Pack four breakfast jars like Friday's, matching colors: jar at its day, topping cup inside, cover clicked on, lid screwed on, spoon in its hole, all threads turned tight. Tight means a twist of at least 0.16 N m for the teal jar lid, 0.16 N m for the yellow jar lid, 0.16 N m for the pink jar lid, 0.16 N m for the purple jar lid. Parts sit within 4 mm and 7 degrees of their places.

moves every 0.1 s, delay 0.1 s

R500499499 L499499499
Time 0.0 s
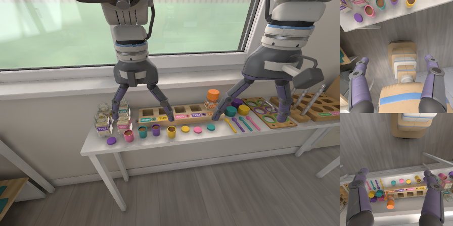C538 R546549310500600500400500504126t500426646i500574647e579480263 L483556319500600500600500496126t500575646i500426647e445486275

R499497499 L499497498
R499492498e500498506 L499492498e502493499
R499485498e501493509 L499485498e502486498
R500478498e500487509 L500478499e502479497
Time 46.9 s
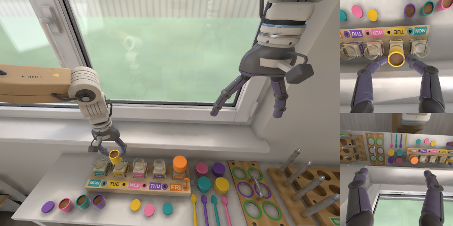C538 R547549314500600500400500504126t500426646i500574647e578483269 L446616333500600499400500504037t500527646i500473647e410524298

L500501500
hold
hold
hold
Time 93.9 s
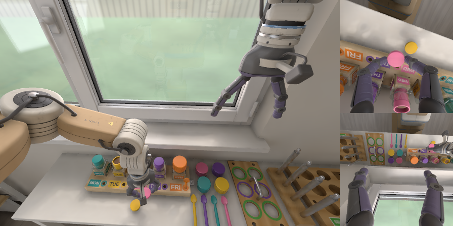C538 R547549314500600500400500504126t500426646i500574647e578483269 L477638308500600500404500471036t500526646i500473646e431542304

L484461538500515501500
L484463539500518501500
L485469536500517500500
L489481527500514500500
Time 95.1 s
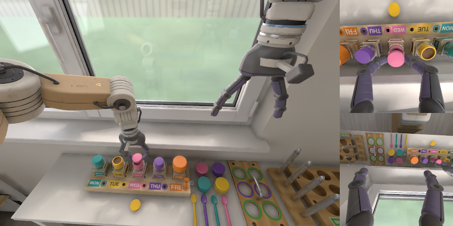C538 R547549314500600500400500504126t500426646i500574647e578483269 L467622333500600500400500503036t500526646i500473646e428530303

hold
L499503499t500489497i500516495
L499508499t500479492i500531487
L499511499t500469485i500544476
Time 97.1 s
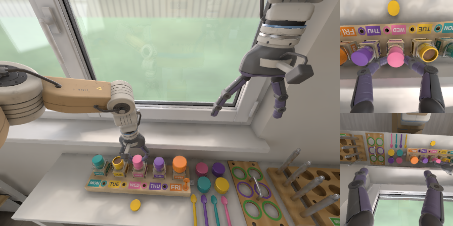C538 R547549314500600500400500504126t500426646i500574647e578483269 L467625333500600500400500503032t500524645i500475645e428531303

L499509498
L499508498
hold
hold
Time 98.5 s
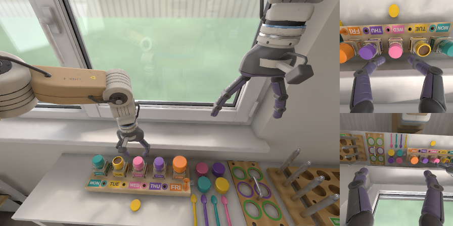C538 R547549314500600500400500504126t500426646i500574647e578483269 L467616333500600500400500504052t500535645i500466647e427526302

hold
hold
B500503501
B501511505
B502524510
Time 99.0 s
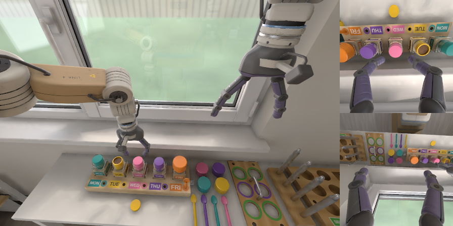C538 R546549314500600500400500504126t500426646i500574647e578483269 L467615333500600500400500503054t500535646i500465647e426526302

B503536515
B504547519
B504557524
B504563526
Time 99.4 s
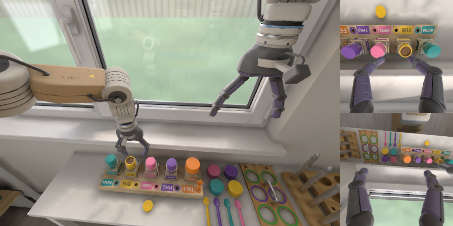C538 R546549314500600500400500504126t500426646i500574647e576483269 L466615333500600500400500503054t500535646i500465647e425526302

B505567528
B505570529
B504566528
B504563526
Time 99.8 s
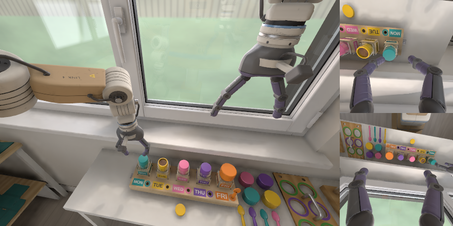C538 R546549314500600500400500504126t500426646i500574647e578483269 L467615333500600500400500503054t500535646i500465647e427525302

L501498497500500500500 B504558524
B504548520
B503536515
B502524510
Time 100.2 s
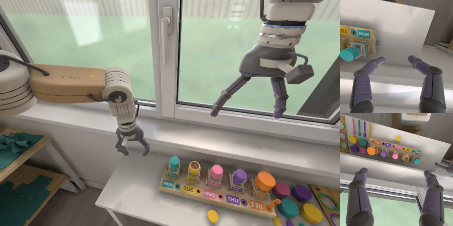C538 R547549314500600500400500504126t500426646i500574647e580483269 L467615333500600500400500503054t500535646i500465647e428525302

hold
hold
hold
hold
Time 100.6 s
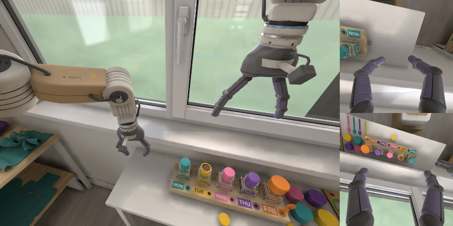C538 R547549314500600500400500504126t500426646i500574647e580483269 L467615332500600500400500504053t500535646i500465647e428525302

hold
R499511497500501500500t500504500i500496500 L499499499
R501524494500502500500t500512500i500488500e517507506
R504538491500503500500t500512500e523511509
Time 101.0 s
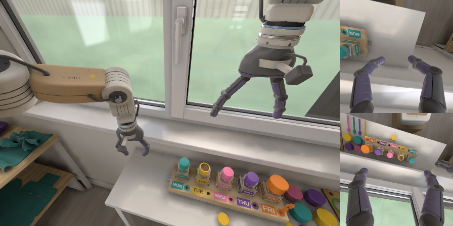C538 R547551314500600500400500504126t500427646i500573647e580484270 L467615333500600500400500503054t500535646i500465647e427526302

R504546488500504500500t500510499i500490499e524518514
R502551488500504501500t500507500i500489500e523525519
R502553488501504500500t500505500i500489500e519527520
R502552488501504500500t500505500i500488500e514527520
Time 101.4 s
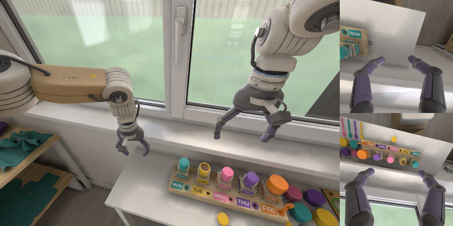C538 R548569311500600499400500509100t500441646i500558647e589490275 L467615333500600500400500503053t500535646i500465647e427526302

R502552488500505500500t500506500i500489500e510527519
R502551488500505501500t500507500i500488500
R502552488500504500500t500508500i500489500
R502552488501504500500t500508500i500495500
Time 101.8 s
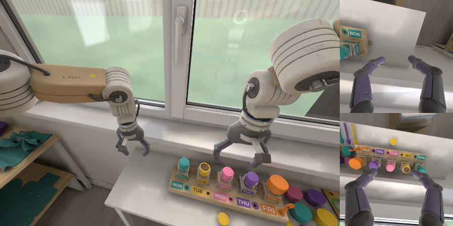C538 R548591306500600500401500516079t500449646i500544647e594501282 L467615333500600500400500503053t500535646i500465647e427525302

R502551488501504500500t500508500i500495500
R503551488500504500500t500508500i500497500e499534517
R503549487500503500500t500504500i500498500e497534515
R503549486t500509499i500483497e497534513
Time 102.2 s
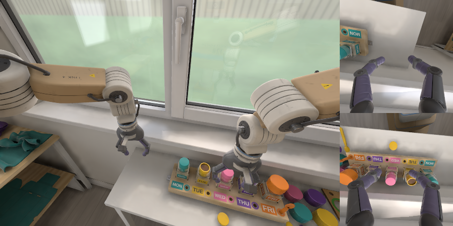C538 R550613302501600500402501521061t500459646i500537647e594515290 L467615333500600500400500503053t500535646i500465647e427525302

R503548485501502501500t500504500i500499500e497534510
R503546485t500510499i500489498e496536509
R503544484t500499500i500508501e498539507
R503542484e502544504 Le502502501
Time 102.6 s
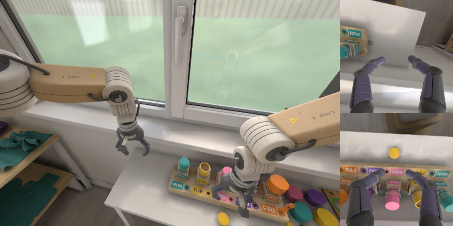C538 R551633296500600500403500524046t500467646i500529646e592529294 L467615333500600500400500503053t500535646i500465647e427525302

R503539485i500508501e504544500
R502528490
R502518494
R501508497 L499499498
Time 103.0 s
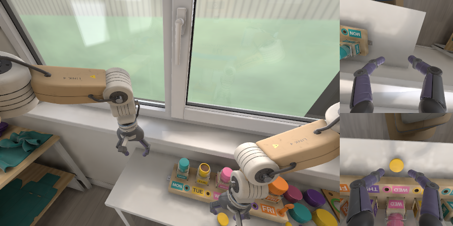C538 R552650291500600500403500524054t500464646i500535647e593545295 L467616333500600500400500503053t500535646i500465647e427526302

hold
hold
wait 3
R499498499
R498497499
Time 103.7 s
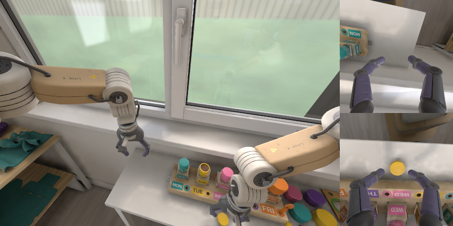C538 R552652291500600500403500524054t500464646i500535647e593547295 L467616333500600500400500503053t500535646i500465647e427526302

hold
hold
R500499498
hold
Rt500505500i500495500
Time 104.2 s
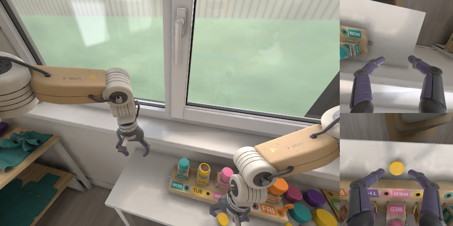C538 R552652290500600500403500524054t500464646i500535647e593547295 L467616333500600500400500503053t500535646i500465647e427526302

R500504499
R499510499t500505500i500495500e500513499
R499512499t500505500i500495500e500517498
R499509499t500505500i500495500e500514498
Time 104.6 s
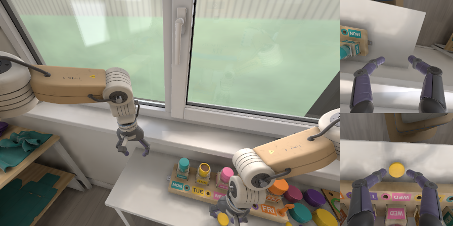C538 R552654290500600500403500524045t500469646i500531647e593549295 L467615333500600500400500503053t500535646i500465647e427526302

R500504499500500499500t500505500i500495500e501507499
Rt500504500i500495500
R500499499500500500500t500501500i500498500
Rt500502499i500494498
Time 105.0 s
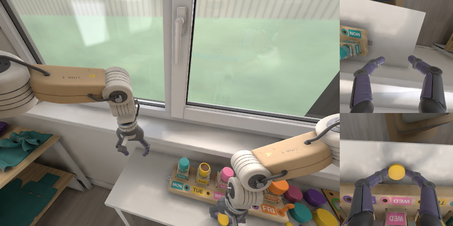C538 R552656290501600500403501524036t500474646i500527647e593553295 L467615333500600500400500503053t500535646i500465647e426526302

hold
R499498499t500504499
R498488503i500495499
R496476508
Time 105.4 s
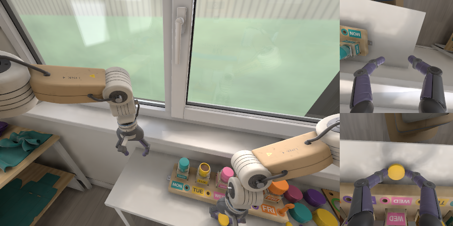C538 R551656290500600500403500524035t500474646i500526646e593553294 L467615333500600500400500503053t500535646i500465647e426526302

R493465518
R489458526
R487456531
R486455534
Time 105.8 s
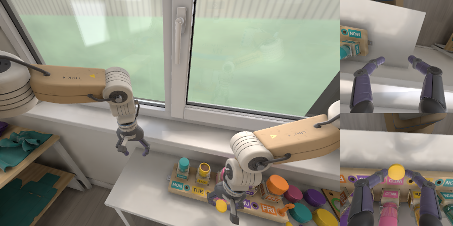C538 R548642299500600500403500524035t500474646i500526646e592543296 L467615333500600500400500503053t500535646i500465647e426526302

R485458536
R484461537e479474502
R484464538e477475501
R485468536
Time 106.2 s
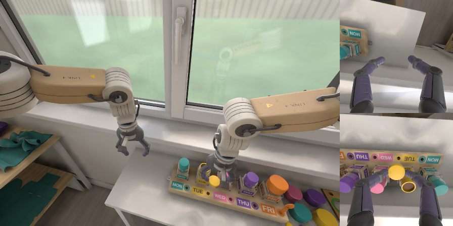C538 R542626314500600500403500524035t500474646i500526646e587532296 L467615333500600500400500503053t500535646i500465647e426526302

R488480529
R491491522
R495504512
R498510504
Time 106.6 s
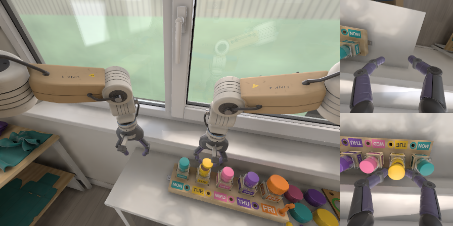C538 R537618326500600499403500524035t500474646i500526646e578526296 L467615332500600500400500503053t500535646i500465647e427526302

R501509500
R501504498
hold
hold
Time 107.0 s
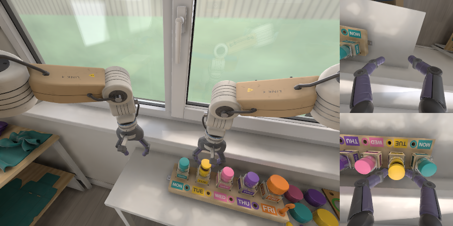C538 R537622326500600500403500524035t500474646i500526646e577528297 L467615332500600500400500503053t500535646i500465647e426526302

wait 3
R501498498
hold
R501499499
R501499499
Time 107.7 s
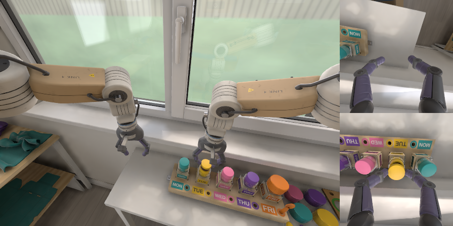C538 R537621326500600500403500524035t500474646i500526646e577528297 L467615332500600500400500503053t500535646i500465647e426526302

hold
R500499498t500507499i500491498
R500503499t500517495i500477492
R500508500501500500500t500527489i500462483
R500511500t500531485i500455476
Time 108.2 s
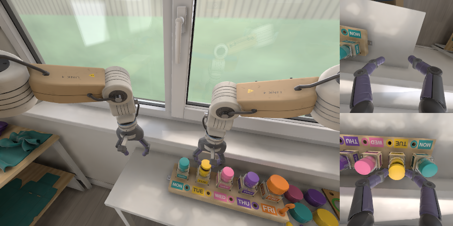C538 R537623326500600500403500524033t500476646i500525646e577529297 L467615332500600500400500503053t500535646i500465647e426526302

R500511499
R500510499t500531485i500455475
R500509499
R500511498i500455476
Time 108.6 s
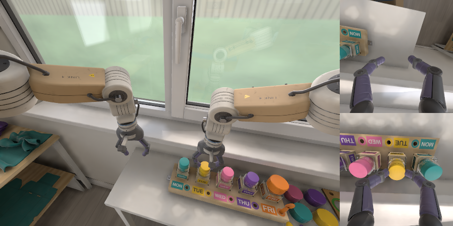C538 R537626327500600501403500524032t500477645i500525646e576532298 L467615333500600500400500503053t500535646i500465647e426526302

R501514498
hold
R501510499
R501501499
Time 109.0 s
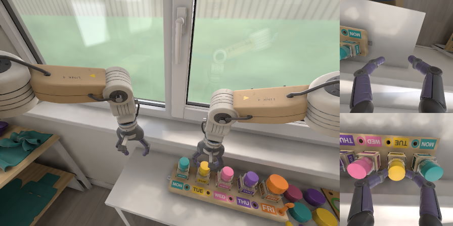C538 R537627328500600501403500524032t500476645i500525645e576533299 L467615333500600500400500503053t500535646i500465647e427526303

R501492498
R501490498
R500491498
R500494498
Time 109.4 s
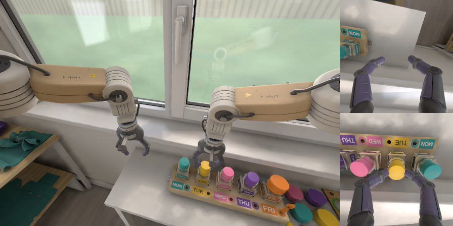C538 R537625326500600501403500524032t500476645i500525646e577531297 L467615332500600500400500503053t500535646i500465647e427526302

hold
hold
hold
R500504498
